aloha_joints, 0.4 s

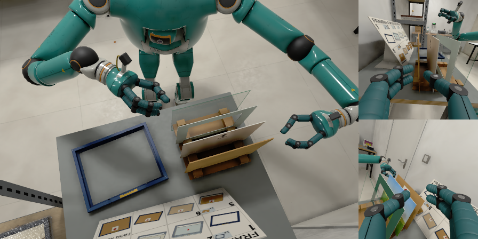R joints 80 58 -20 122 67 -43 84, 554 -21 312, 55 83 -8, 77 -46 44, 30, tips 0 -24 145, 12 24 146, -12 23 146. L joints 67 69 -10 51 -40 92 -169, 604 370 155, 24 -95 -19, -97 -24 1, 19, tips 0 19 146, 12 -18 146, -12 -18 146. Torso joints 367. Camera 852 1 858, -42 4 -91, 6 100 2
[1.161, 1.211, -0.183, 0.893, -0.696, 1.608, -2.956, 0.15, 0.000, 0.019, 0.146, 0.012, -0.018, 0.146, -0.012, -0.018, 0.146, 1.390, 1.021, -0.341, 2.131, 1.162, -0.752, 1.462, 0.24, 0.000, -0.024, 0.145, 0.012, 0.024, 0.146, -0.012, 0.023, 0.146, 0.367]

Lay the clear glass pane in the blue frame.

[1.161, 1.211, -0.183, 0.892, -0.696, 1.609, -2.956, 0.15, 0.000, 0.019, 0.146, 0.012, -0.017, 0.147, -0.012, -0.017, 0.147, 1.619, 0.961, -0.464, 1.994, 1.404, -0.982, 1.462, 0.24, 0.000, -0.024, 0.145, 0.012, 0.024, 0.146, -0.012, 0.024, 0.146, 0.367]
